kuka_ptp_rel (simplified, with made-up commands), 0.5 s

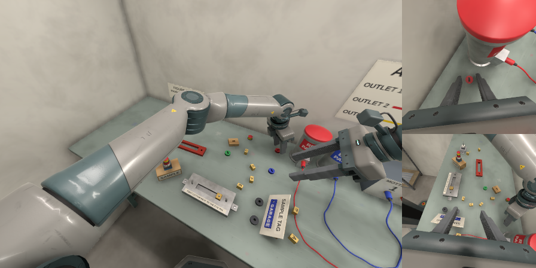R joints 44 66 -24 140 -82 82 -4, 431 -236 1051, 21 53 -82, 93 -36 0, 69. L joints 85 -16 -100 52 -86 59 -5, 661 -295 882, 11 -35 -93, -95 -31 0, 43. Torso joints 706. Base. Head 8 44. Camera 136 8 1435, 71 10 -70, 14 -99 0

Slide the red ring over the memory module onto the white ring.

L: PTP_REL {A1 -0.94, A2 -0.37, A3 -0.34, A4 -1.03, A5 -0.25, A6 -0.54, A7 -0.63}
